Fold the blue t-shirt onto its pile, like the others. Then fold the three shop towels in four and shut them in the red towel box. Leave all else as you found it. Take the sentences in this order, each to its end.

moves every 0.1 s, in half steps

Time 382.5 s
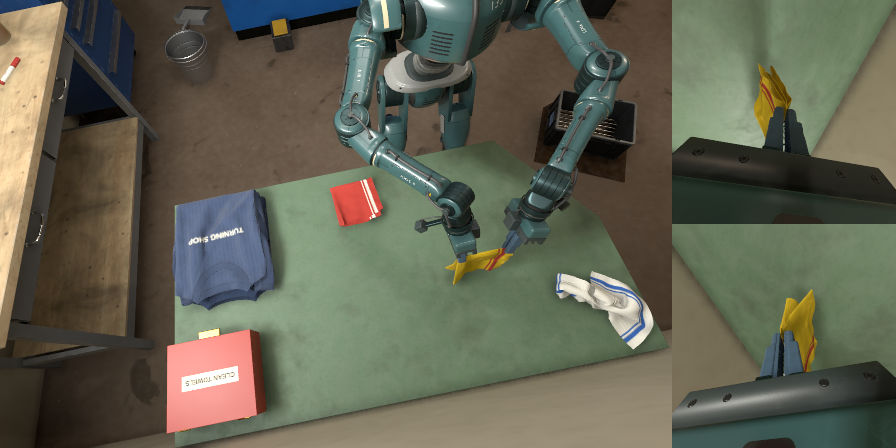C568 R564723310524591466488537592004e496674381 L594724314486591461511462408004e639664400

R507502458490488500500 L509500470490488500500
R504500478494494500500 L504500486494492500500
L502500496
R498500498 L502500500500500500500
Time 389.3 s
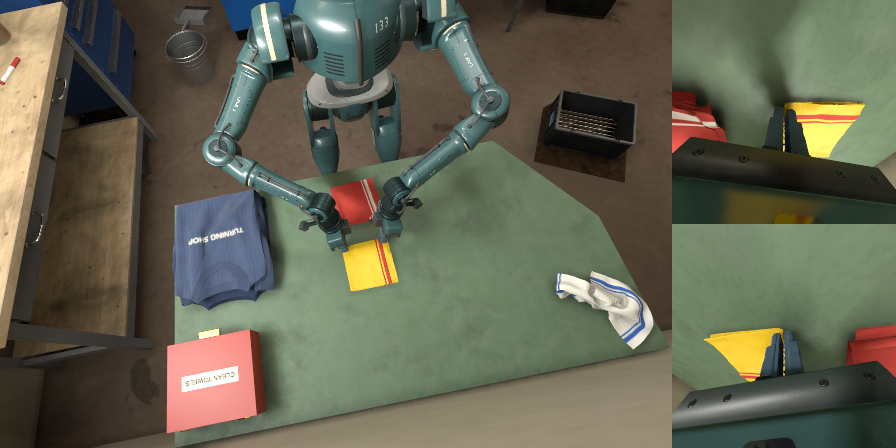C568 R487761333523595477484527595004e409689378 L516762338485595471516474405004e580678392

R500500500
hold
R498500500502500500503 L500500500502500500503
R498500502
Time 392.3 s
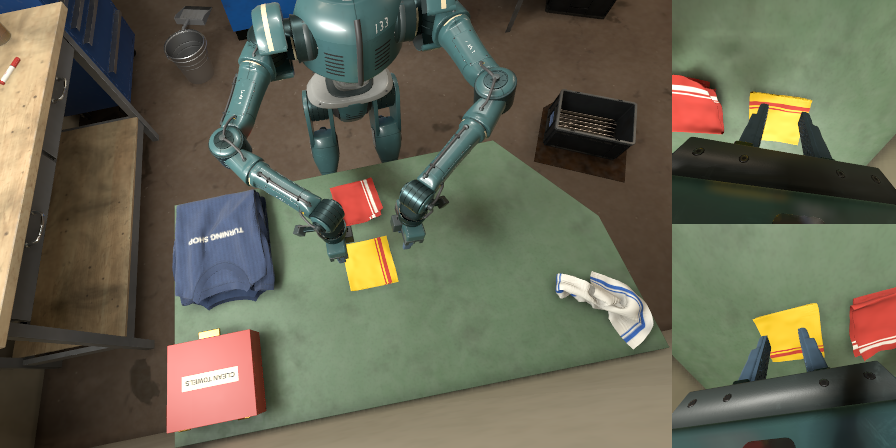C568 R485732320507599492483509598038e421674370 L529733328496599490517491402041e577662390

L500502498
hold
L498500500
hold
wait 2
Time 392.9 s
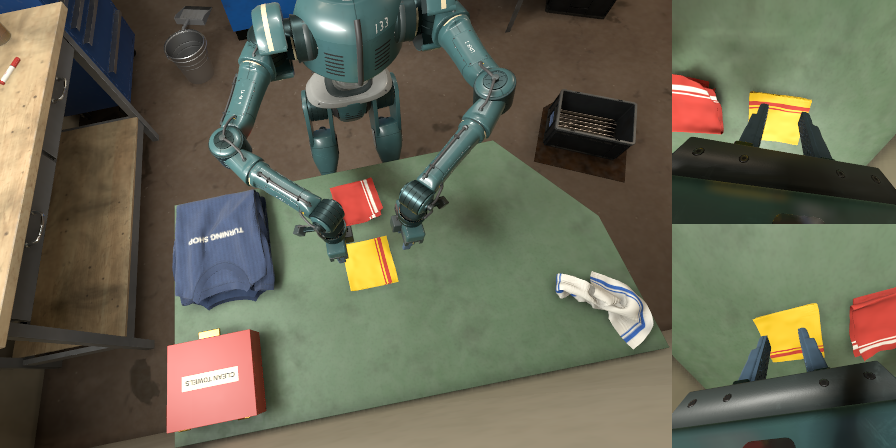C568 R485732320507599492483509598038e421674370 L529733328496599490517491402041e577662390

B500504500
B500509500
R502500500500500502500 B500513500
B500517500
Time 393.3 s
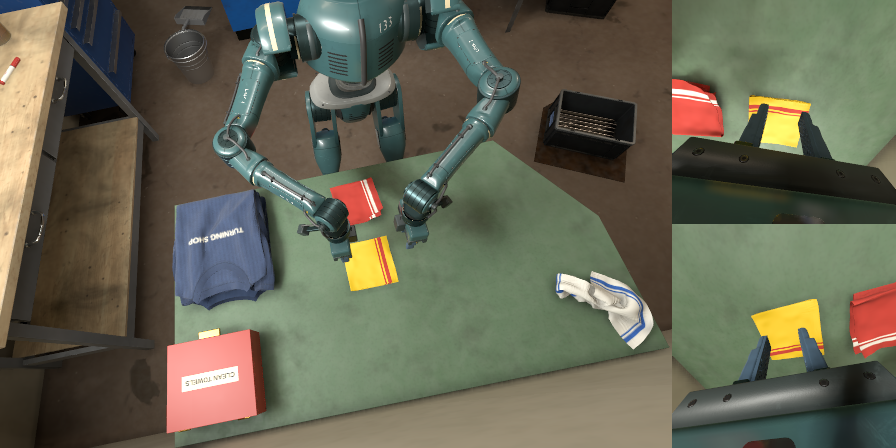C568 R487732321507599492483509598038e425674371 L532733328496599490516491402041e580662391

B500521500
B500525499
B499528499
B499531500
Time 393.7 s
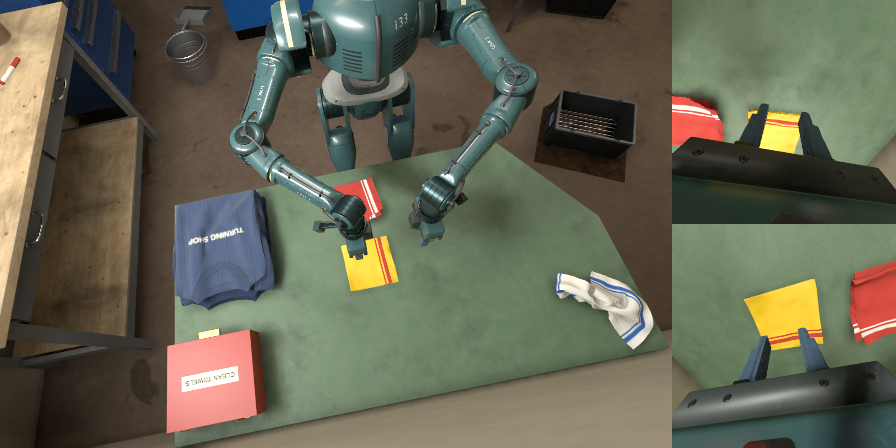C568 R498732323506599492484509598038e435674373 L543733330496599490516491402041e591662393

B500533500
B500535500
B500536500
B500536499
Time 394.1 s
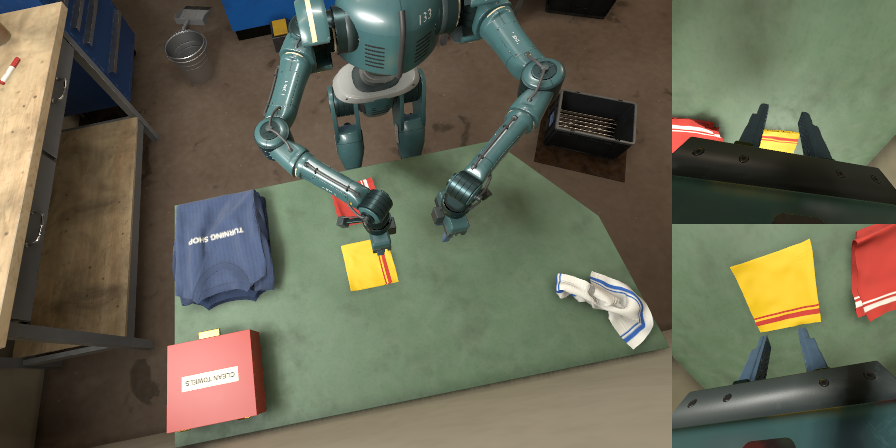C568 R514732326506599492484509598038e450674375 L558733333496599490516491402041e606662395

B500537499
B499537500
B499536500
B500534500
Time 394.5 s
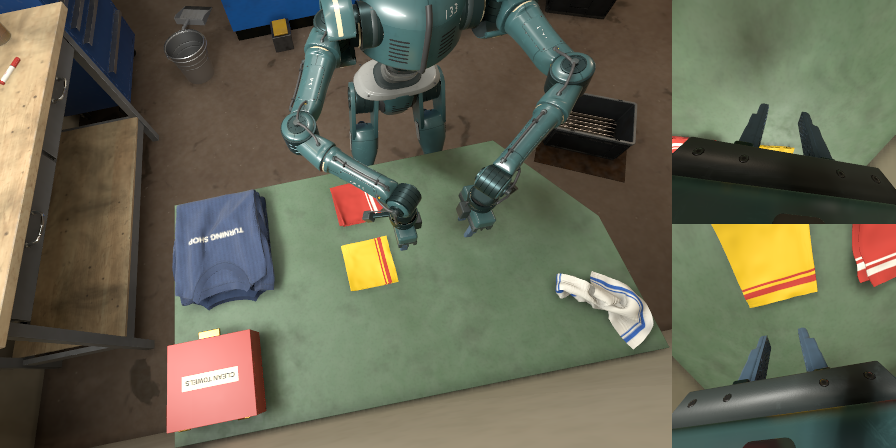C568 R529732329506599492484509598038e466674379 L574733336496599490516491402041e622662398

B500532499
B500529499
B500527500
B500524500
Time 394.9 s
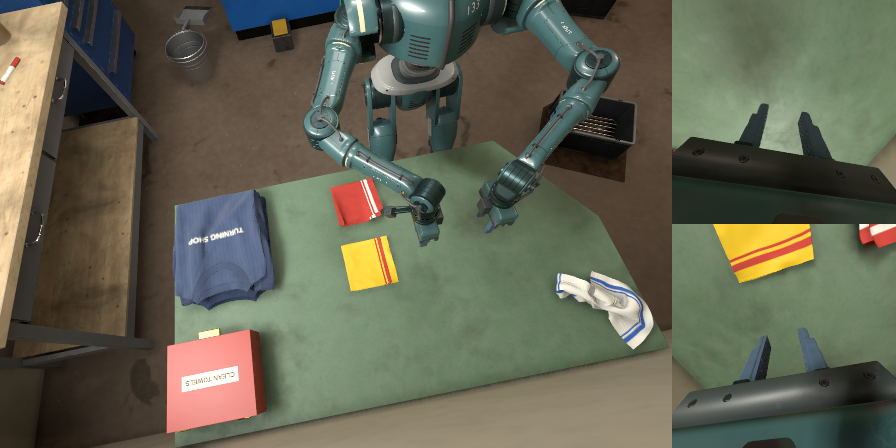C568 R542732331506599492484509598038e479674381 L587733338496599490516491402041e635662400

B499520500
B499516500
B500512500
B500507500
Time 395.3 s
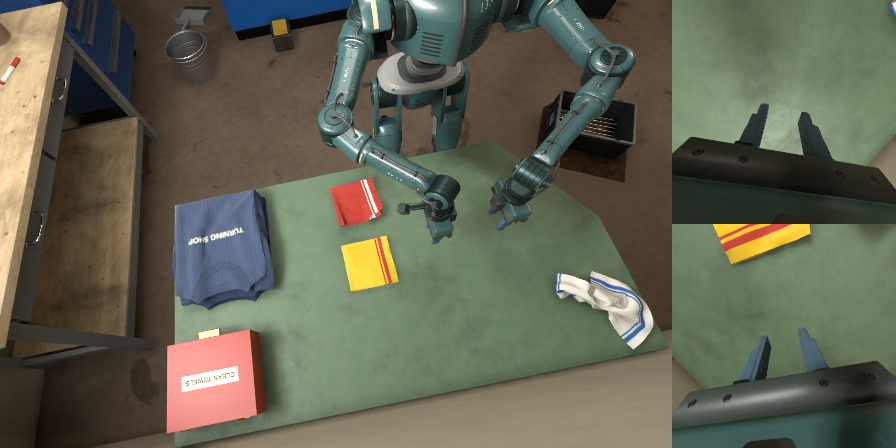C568 R549732332506599492484509598038e486674382 L593733339496599490516491402041e642662402

hold
hold
hold
hold
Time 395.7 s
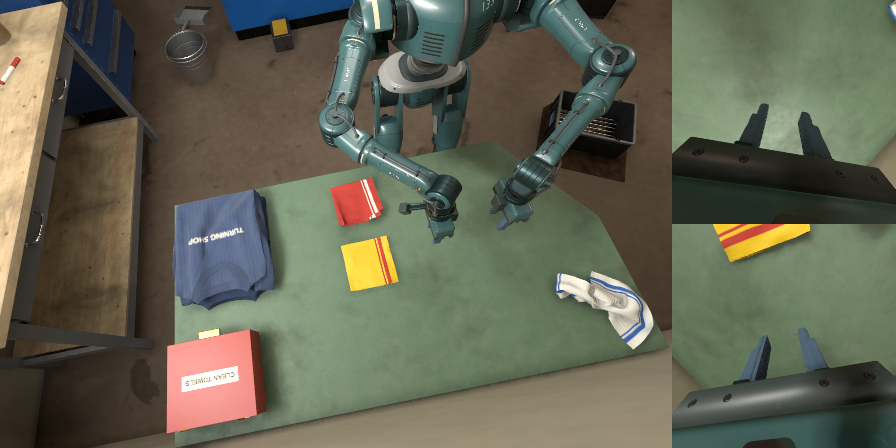C568 R550732333506599492484509598038e487674382 L594733339496599490516491402041e642662402

hold
L518498496496500498500
L538496491492500498497
L562494485488500498500
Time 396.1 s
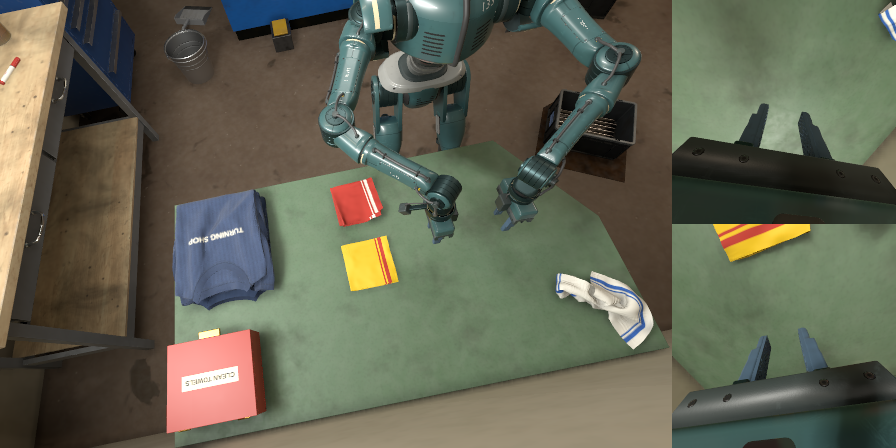C568 R550732333506599492484509598038e487674382 L597733339497599488516489402041e646662403

L582492480484500496500
L590490478482498494500e557484529
L590492478482498494500
L588492478482500494500
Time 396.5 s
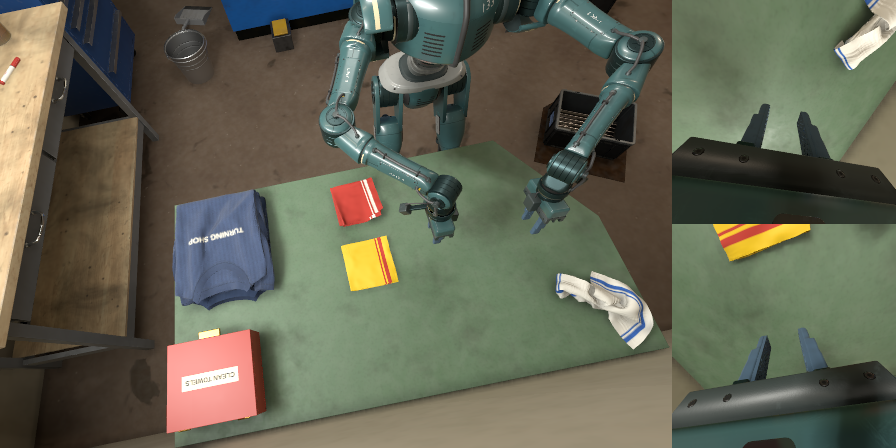C568 R550732333506599492484509598038e487675382 L617731334501597474516475405038e657660409

L590490480482500494497
L590490478482498494500
L588490478482498494500e541496531
L590492478482498494500e537496529
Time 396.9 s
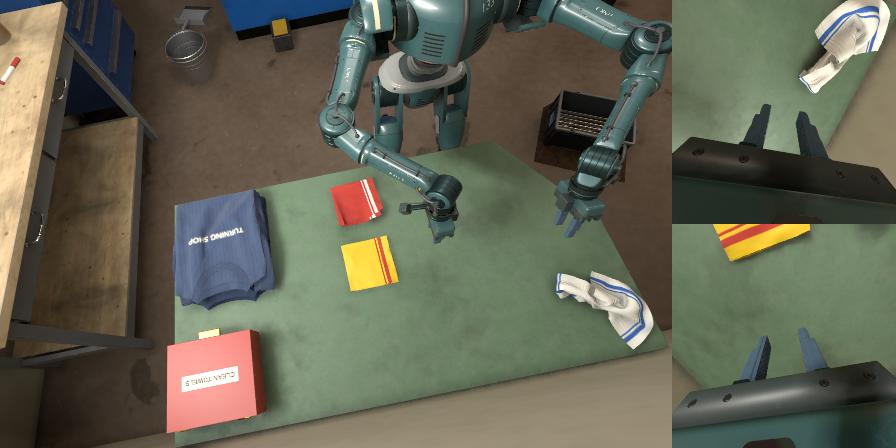C568 R550732333506599492484509598038e487674383 L637729329505592461515461409035e667660415

L586490478482500494500e533500527
L568492484486500496500
L546494489490500498500
L522498494494500498500
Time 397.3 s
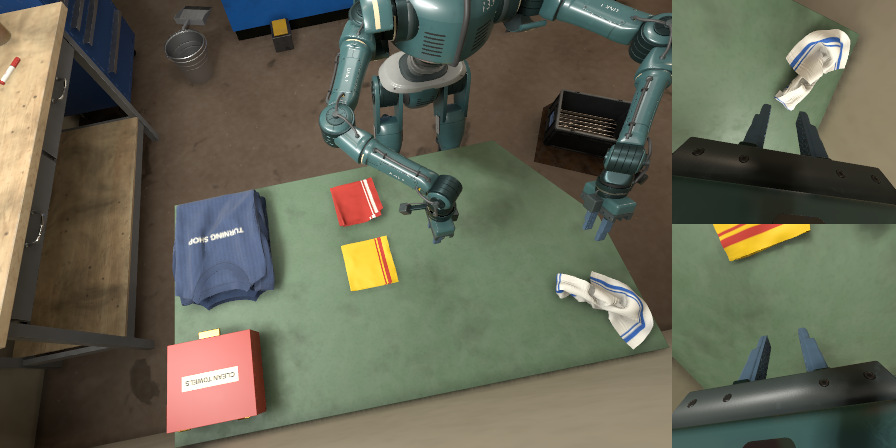C568 R550732333506599492484509598038e487674382 L652727326507587452514451414035e673660420

L508500498
L500500500
hold
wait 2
L502510496496500500500
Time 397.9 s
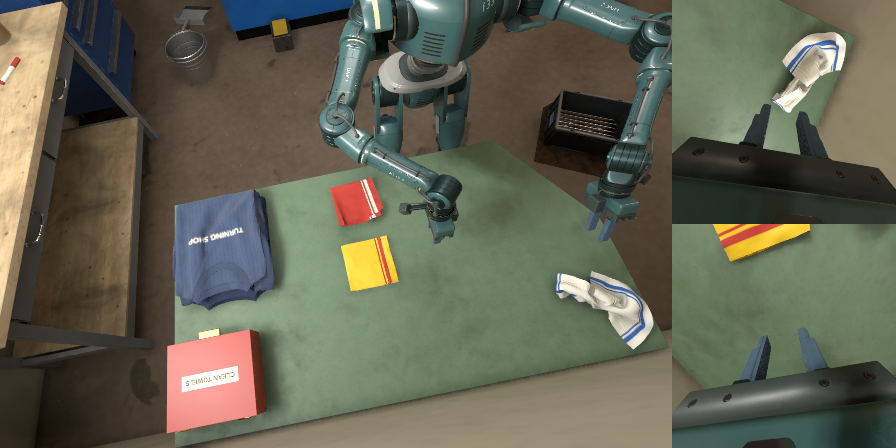C568 R550732333506599492484509598038e487674382 L653727325508587451514450414035e674660421

L506522492490500498500
L510536488484500498500
L514544484480500496500
L516548482478498496500
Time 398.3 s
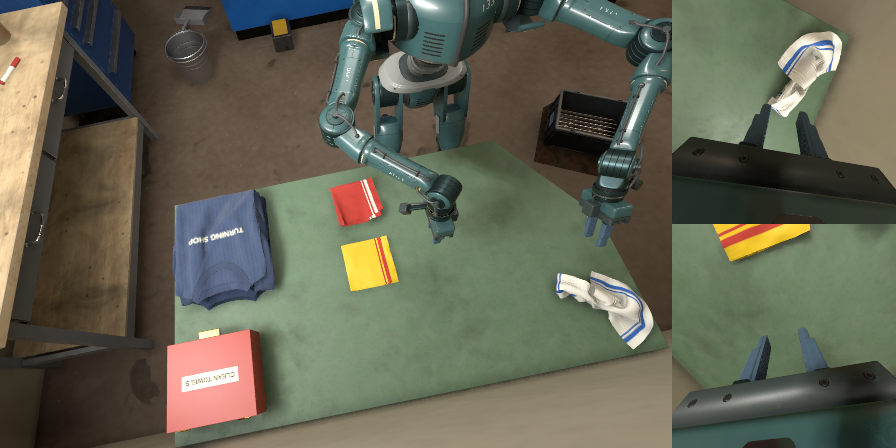C568 R550732333506599492484509598038e487674382 L655733323509582443513442419035e675665421

L516548480476498497500
L516548482476500497500
L514546484478500496500
L512536486482500496500
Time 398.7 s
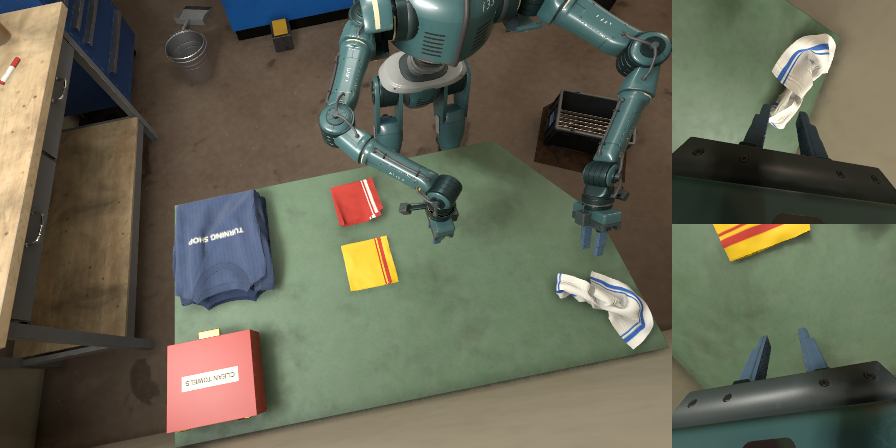C568 R550732333506599492484509598038e487674382 L658743319512571430511429430035e674674422

L506524490486500498500
L504512494
hold
hold
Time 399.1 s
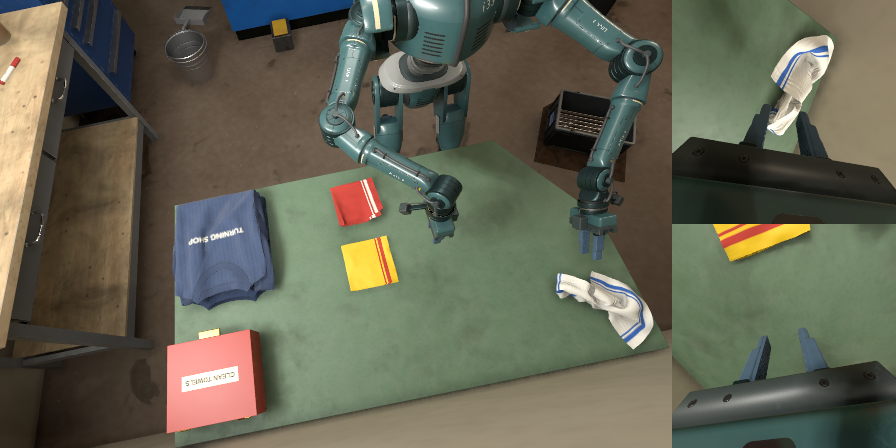C568 R550732333506599492484509598038e487674382 L659748317512565425511424436035e674678422

hold
L490500498500500500504
L480500496500500500514
L470504493e484500482
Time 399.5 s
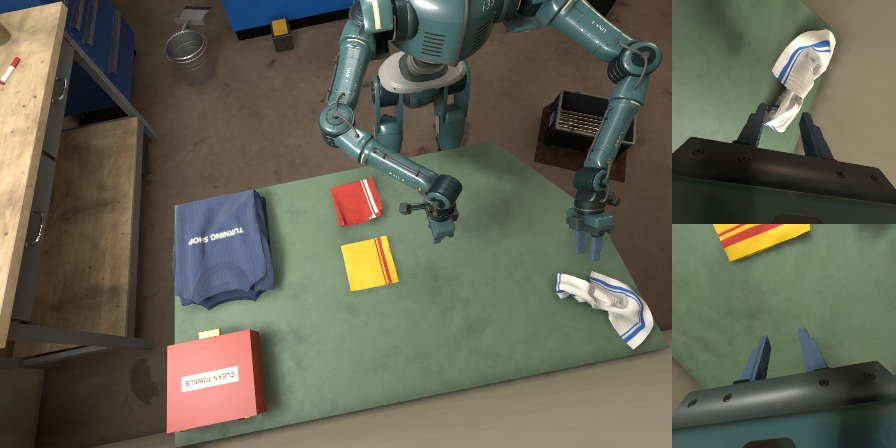C568 R550732333506599492484509598038e487674382 L657748317512565425511424436044e673679422

L464508487500500500514
L464512485
L468516485500500500505
L472518481
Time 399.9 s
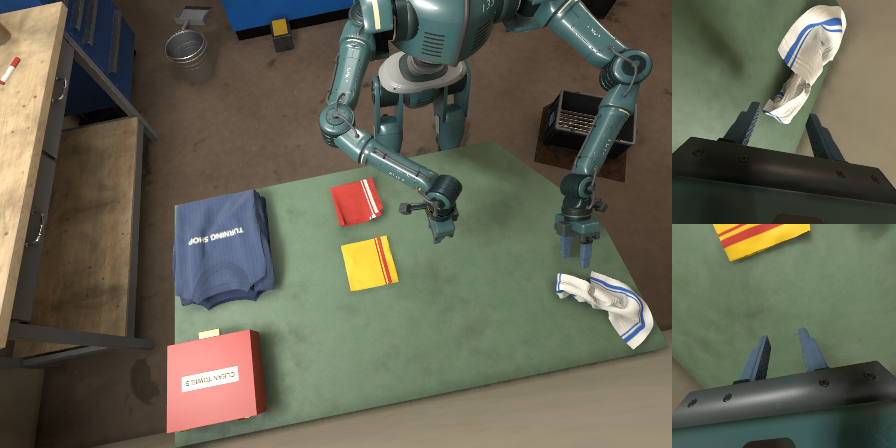C568 R550732333506599492484509598038e487674382 L649751313512564425511424436063e668681417

L474524479
L479528476
L487524474
L497516468
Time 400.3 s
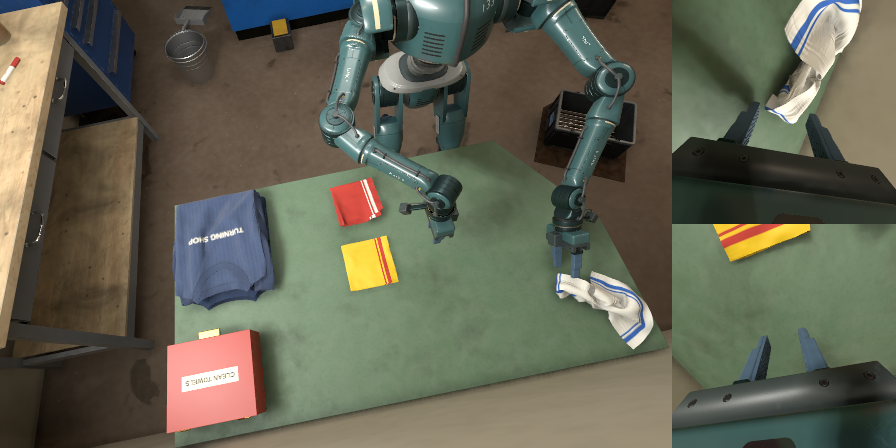C568 R550732333506599492484509598038e487674382 L645756309512564425511424436063e660685413

L503510466500500500503
L505504470
L505504476
L504504484
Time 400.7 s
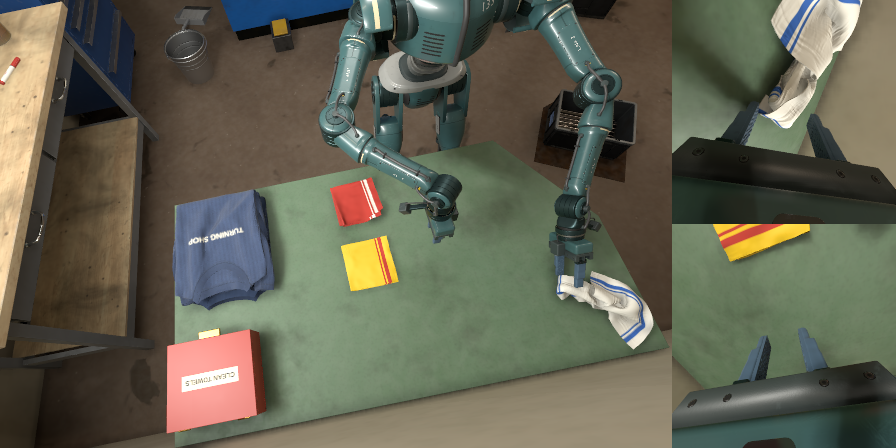C568 R550732333506599492484509598038e487674382 L646757302512565425511424436066e652686409

hold
hold
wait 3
L500508500498500500485
L500514504498500500471
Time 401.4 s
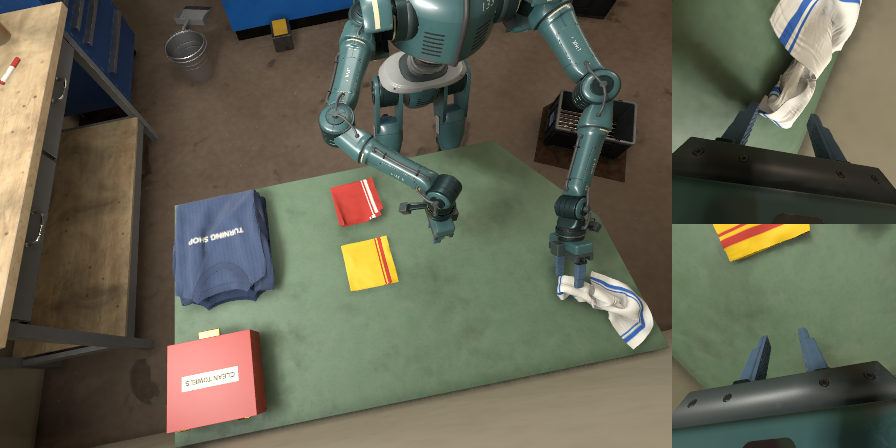C568 R550732333506599492484509598038e487674382 L646757302512565425511424436066e652687409

L498518508
L500516508500500500469
L500512508
L500510506498500500474
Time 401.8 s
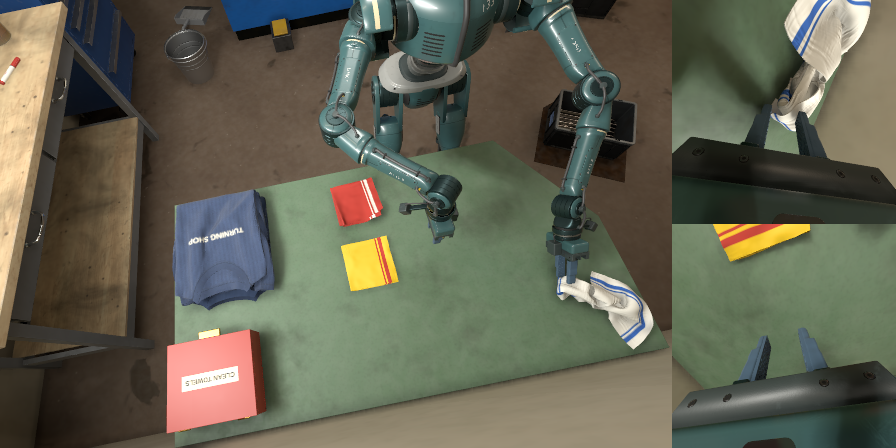C568 R550732333506599492484509598038e487674382 L646760304512565425510424436029e653688410

L498508508
L498506508500500500490
L498504506500500500494
L498504504500500500495
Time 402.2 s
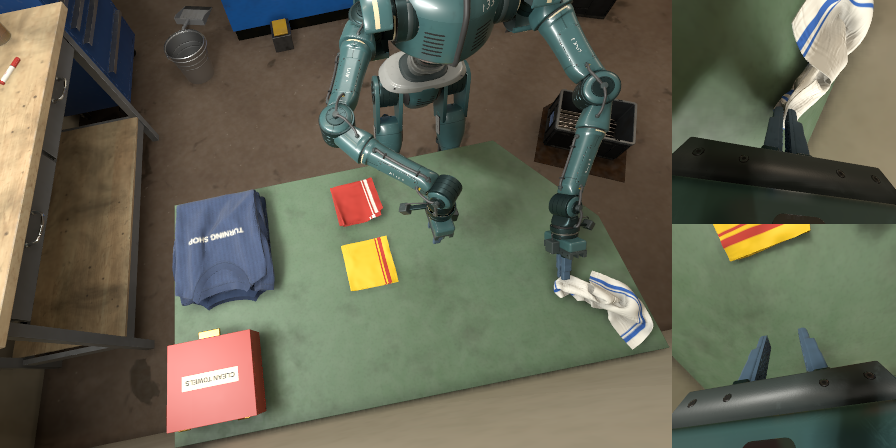C568 R550732333506599492484509598038e487674382 L645762306512564424510423437003e654689411

hold
hold
hold
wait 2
L486498508502500500500
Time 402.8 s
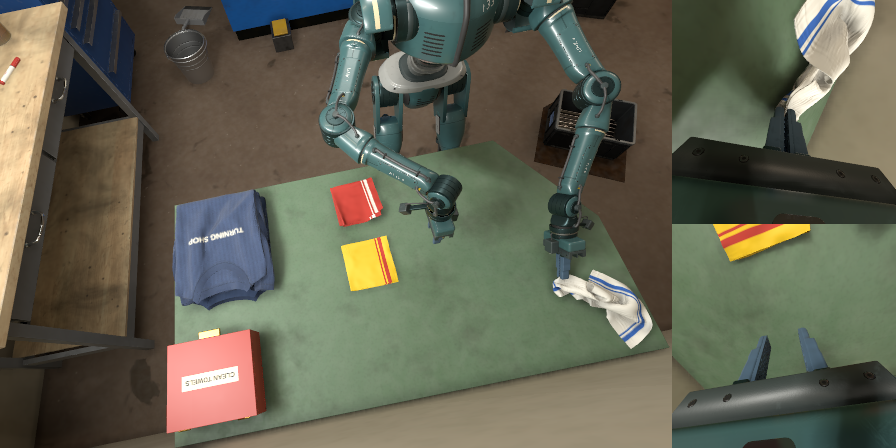C568 R550732333506599492484509598038e487674382 L645762306513564425510424436003e654689411

L470498519506500502500
L453496531508500502500e510482500
L437496541510500502500
L433496550512500502500
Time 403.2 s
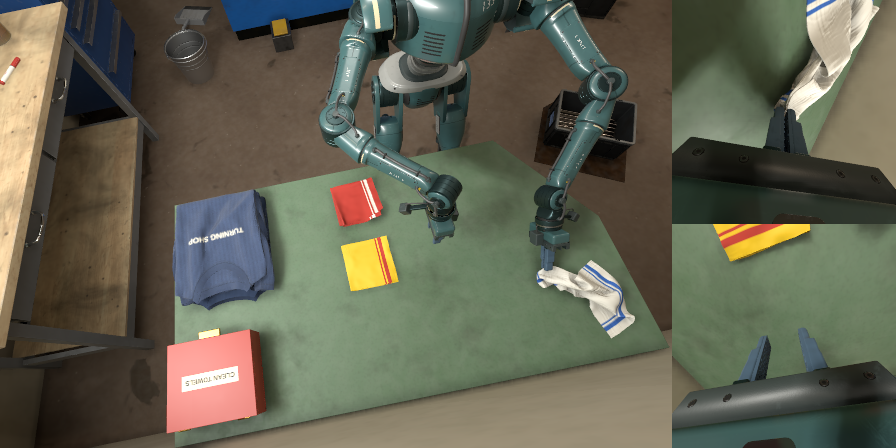C568 R550732333506599492484509598038e487674383 L633761314511569429511428432003e656686411

L437496553512500502500
L441496555512500502500
L445498557514500502500
L447498561516500502500
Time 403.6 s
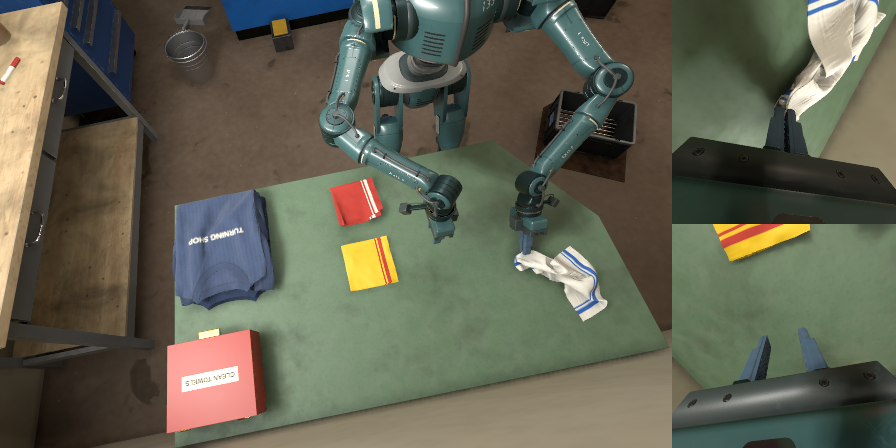C568 R550732333506599492484509598038e487674383 L620760326511576436512435425003e658684412

L449498565516500504500e504486498
L454500569516500504500e504486498
L456500573518500502500
L458498573518500502500
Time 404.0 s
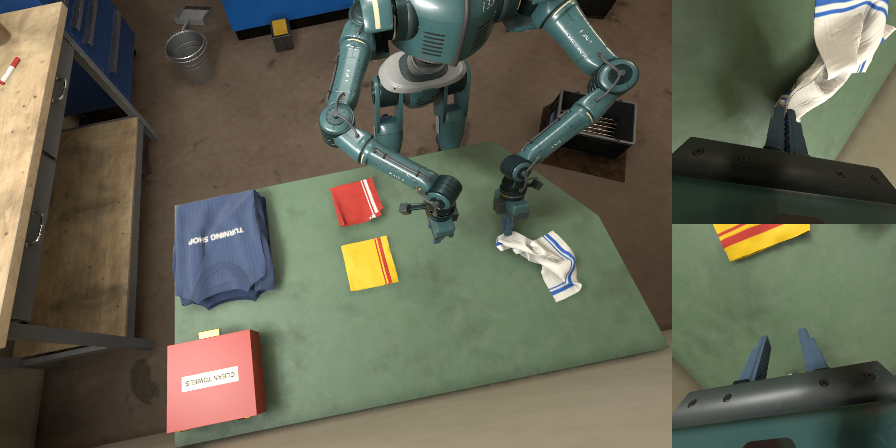C568 R550732333506599492484509598038e487674383 L610760342509584446514445417003e659682412

L460498573518500504500
L464500575518500504500
L466502577518500504500e502496500
L468502577518500502500e502496500
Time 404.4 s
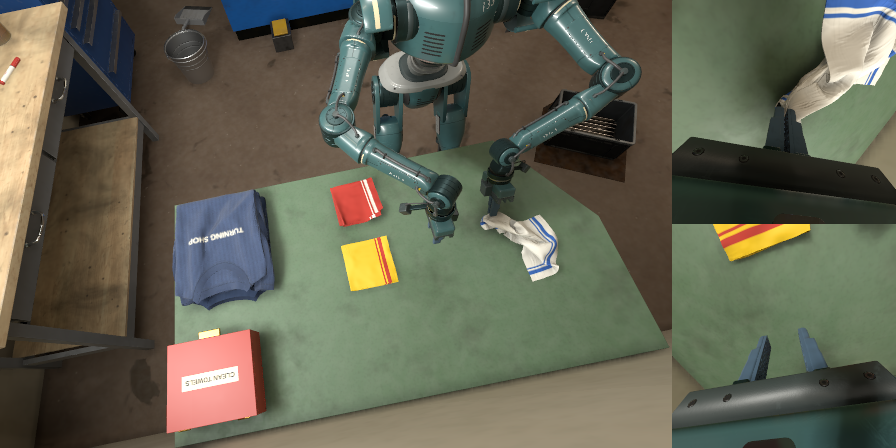C568 R550732333506599492484509598038e487674383 L602760359507590458515457411003e660681412

L470500577518500502500e500500500
L470500579518500504500
L472502581518500504500
L474502583518500504500
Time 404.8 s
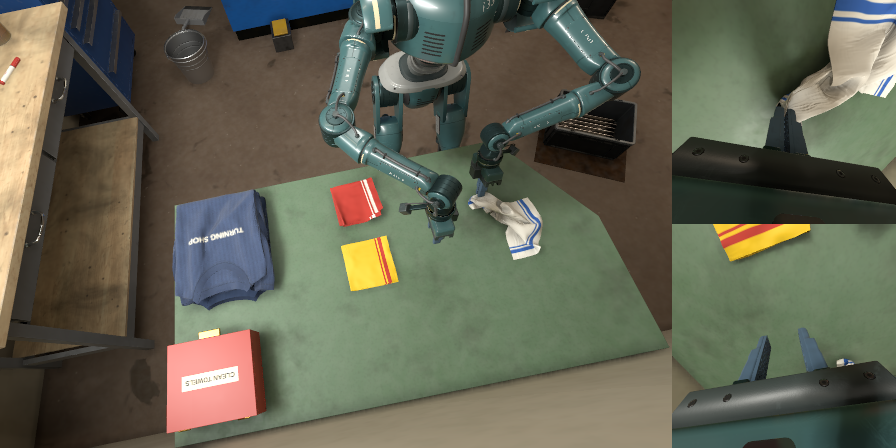C568 R550732333506599492484509598038e487674382 L596760374505595469516468406003e661682412

L478502579518500504500e498502500
L483500562514500502500
L489500542510500502500
L494502522
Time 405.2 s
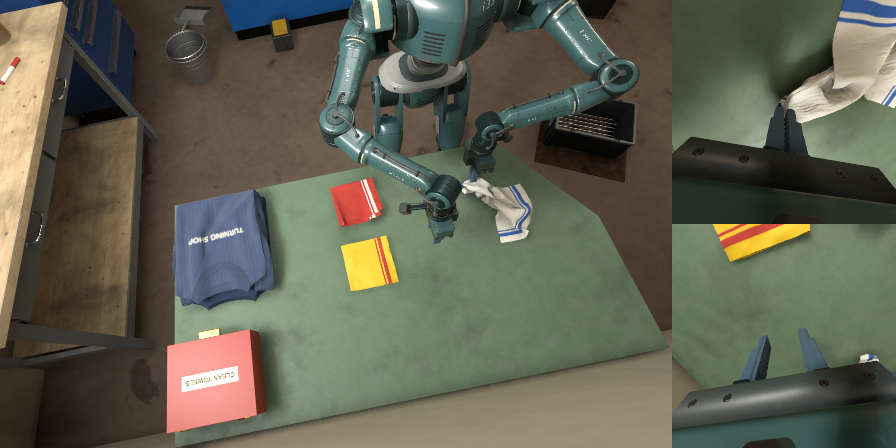C568 R550732333506599492484509598038e487674382 L592760388503598479516479404003e660683413

L498500506502500500500
L500500500
hold
L500500502
L492500508502500500500
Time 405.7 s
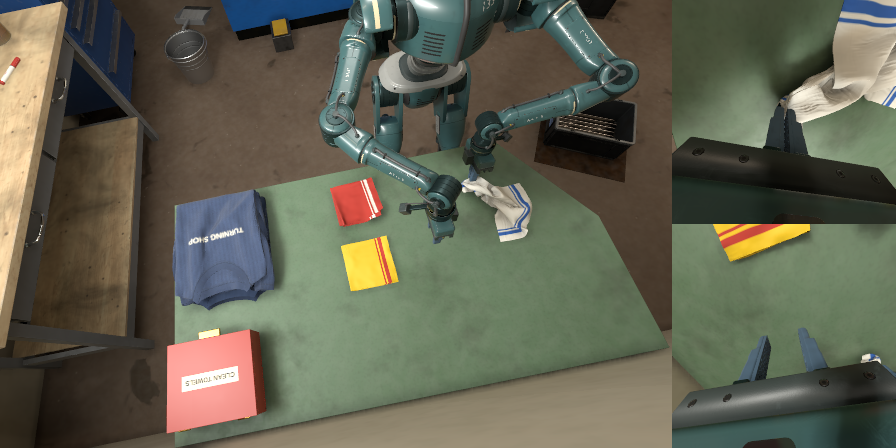C568 R550732333506599492484509598038e487674383 L592760389503598479516479404003e660683413

L482502516504500500500
L471502527506500502500
L463502535508500502500
L461502537510500502500
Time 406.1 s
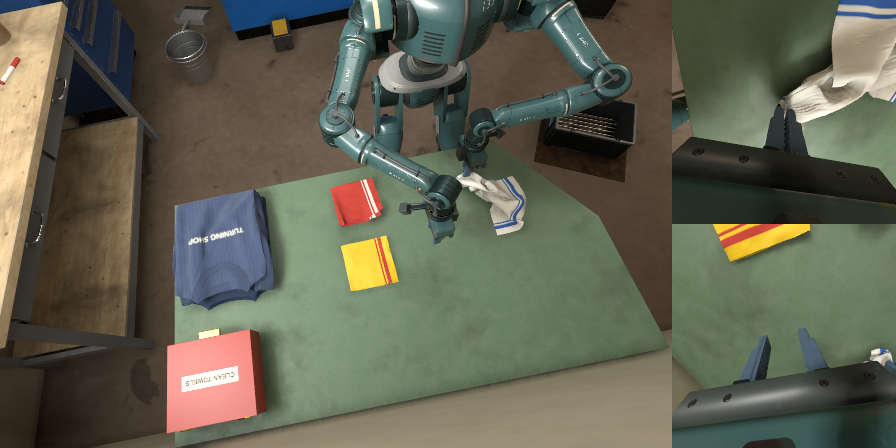C568 R550732333506599492484509598038e487674383 L586760394503599484516484403003e656685411

L459502537510500502500
L459502539510500502500
L461502539508500502500
L469502531506500502500
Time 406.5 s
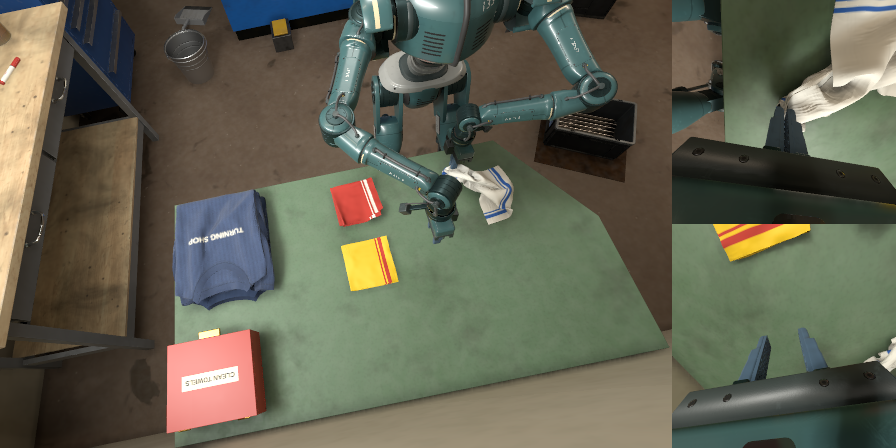C568 R550732333506599492484509598038e487674383 L577760403501600491517491402003e649688408

L478500520506500500500
L488500510
hold
hold
hold
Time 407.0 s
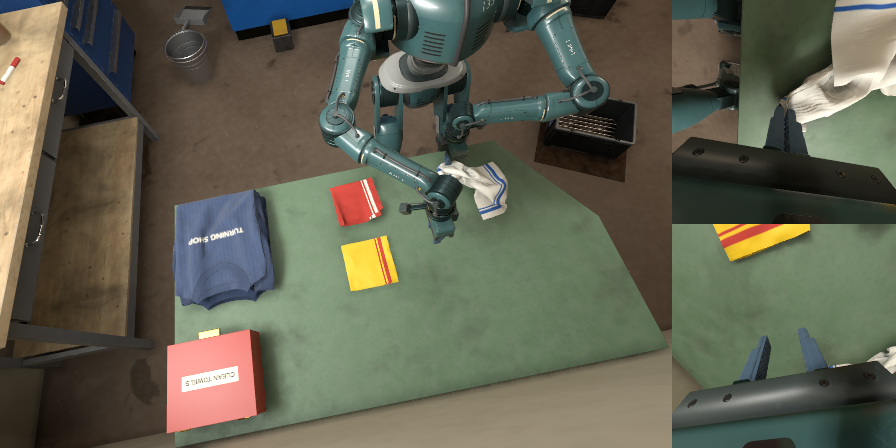C568 R550732333506599492484509598038e487674383 L574760406501600493517493402003e647690408

L500500502500500500504
L498500504500500500513
L498500508502500502500
L498500510502500502514
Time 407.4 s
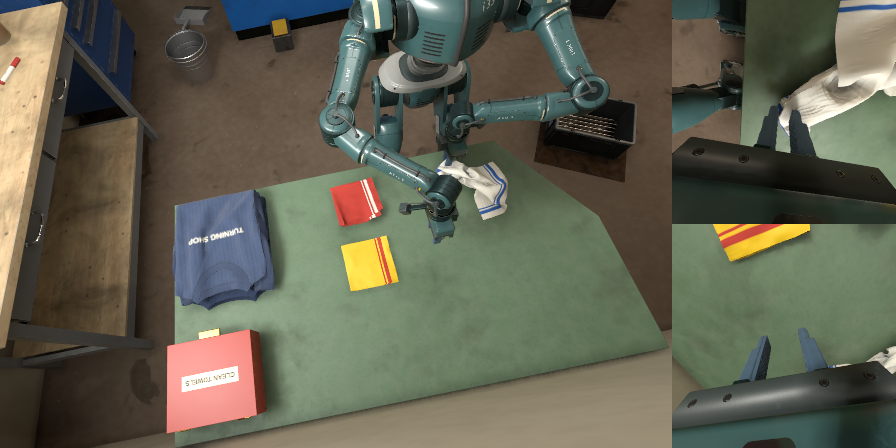C568 R550732333506599492484509598038e487674383 L574760407501600494517494402016e647690408

L498498508502500500500
L498498508504502500513e498494496
hold
R502500502 L500494504502498500504
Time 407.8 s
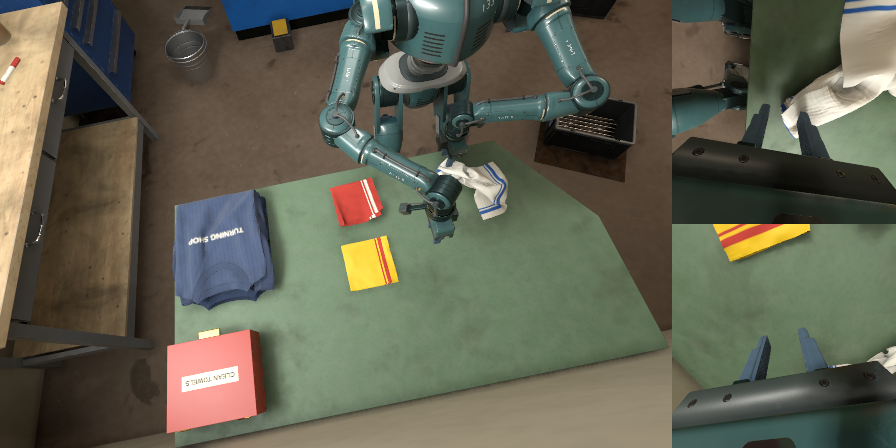C568 R550732333506599492484509598038e487674382 L573760408500600496516496401038e646689407

R514502510504500504500 L506480504504492500500
R528506521508500506500 L512462502504484502500
R549510533510500508500 L522446500504480502500
R561512543510500508500 L528438501504476500500
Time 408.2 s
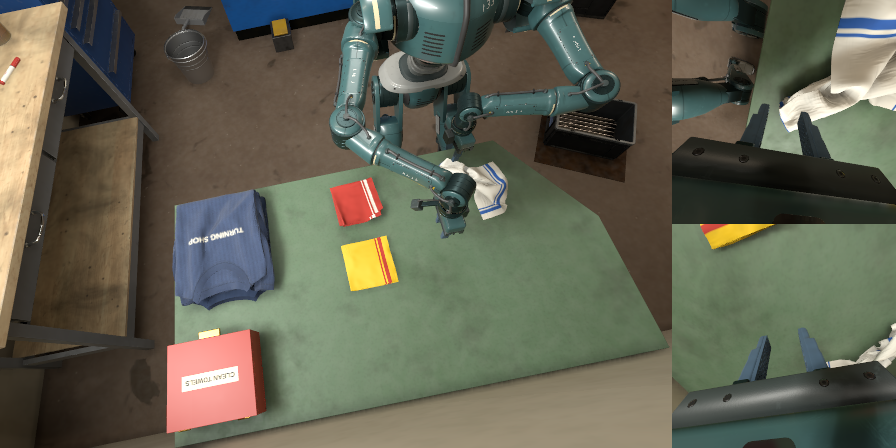C568 R558733338502600498483502599038e493675381 L577750409500600499528499404040e650686408

R559510539506500506500 L528452501502470500500
R547508529 L526472499500468500500
R541508525500502500500 L526482497500466500500
R539508525 L524486497500464500500
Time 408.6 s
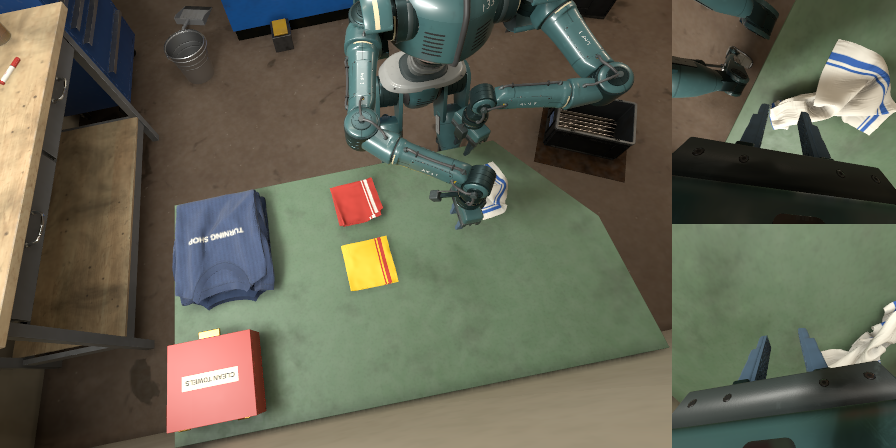C568 R568735345500600500484500599038e502676380 L583744408500600499552500414040e657683410

R541508523e526500499 L526488497502464500500
R539506523e526498499 L526488495500464500500
R536506521 L526488493500464500500
R536506521502502500500 L526490493500464500500
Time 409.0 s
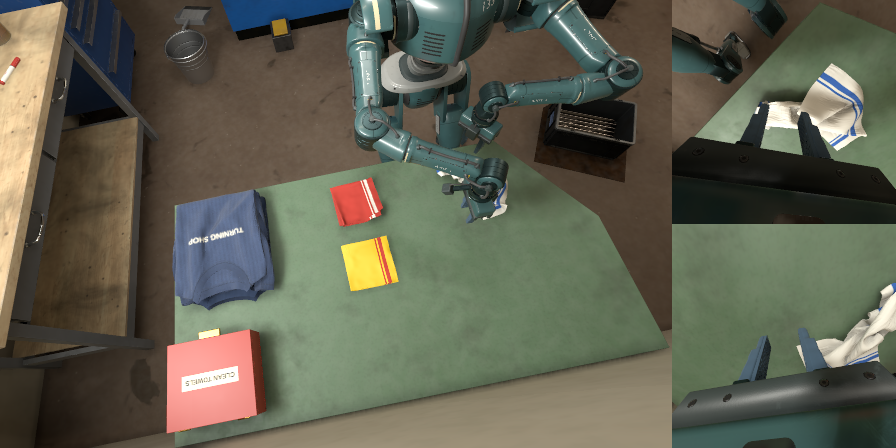C568 R576737349500600500484500599038e508677380 L588741407500600500571500430040e662682414

R534506519 L526490493500464500500
R532506519 L526492493500464500500
R530506519 L526492491500464500500e524490515
R528504517 L528494489500464500500
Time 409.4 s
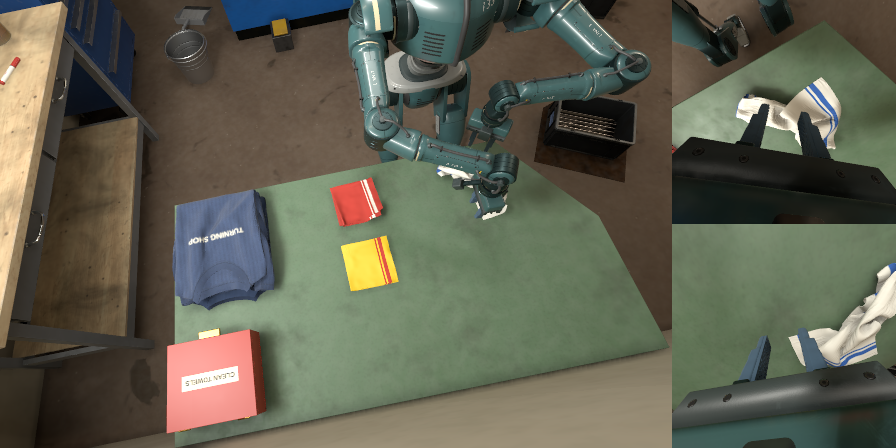C568 R584738354499600500485500599038e514678381 L594739405500600500589500455040e668681417

R524504515500502498500 L528494489500464500500
R522504514 L528494489500464500500
R520502512 L528496489500464500500
R518502510 L528498487500464500500
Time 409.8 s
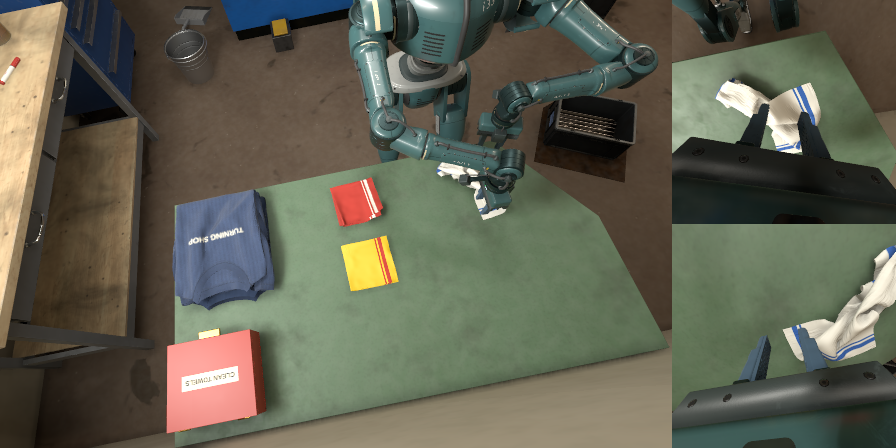C568 R589739357500600500486500599038e517679381 L601738403500600500598500482040e673681422

R514502508 L528498485500464500500
R510502506500502500500 L528498485500466500500
R506502502 L522498490500472500500
L514500494500480500500
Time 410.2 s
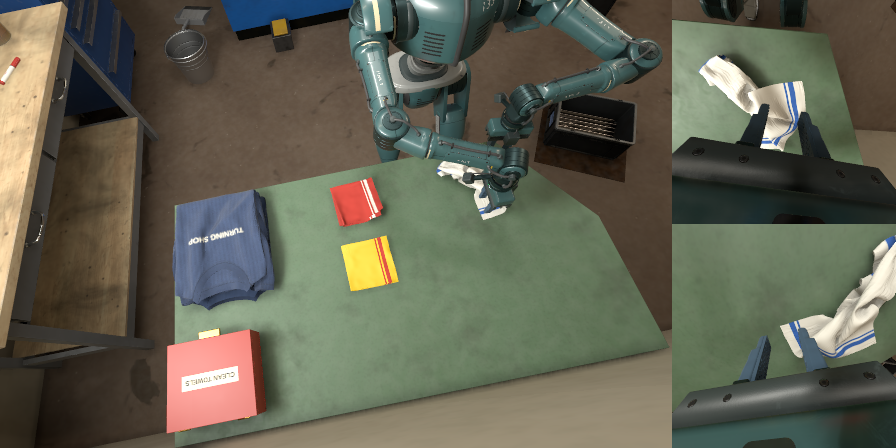C568 R591739357500600500487500599038e520679382 L606738400500600500600500505040e676681425

L508500496
hold
hold
hold
R506510502500498500500 L502512502500494500500
